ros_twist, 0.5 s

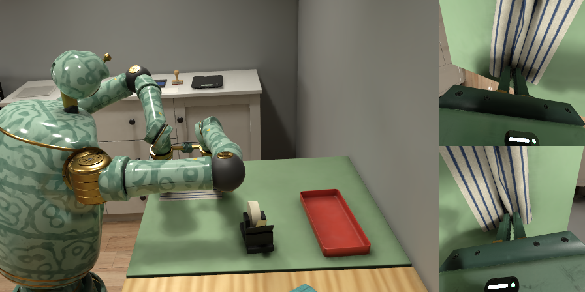R 547 -77 31, 16 26 -95, 48 82 31, 8. L 415 -4 32, 16 26 -95, -49 -82 -31, 9. Base. Camera -71 -1230 738, 45 80 -41, 86 -51 -5

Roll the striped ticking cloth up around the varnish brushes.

right_twist: {linear: {x: -0.019, y: -0.036, z: -0.016}, angular: {x: -0.18, y: 0.12, z: 0.00}}
right_gripper: {position: 0.023}
left_twist: {linear: {x: -0.022, y: -0.034, z: -0.016}, angular: {x: -0.18, y: 0.09, z: -0.01}}
left_gripper: {position: 0.023}
cmd_vel: {linear: {x: 0.000, y: 0.000}, angular: {z: 0.000}}
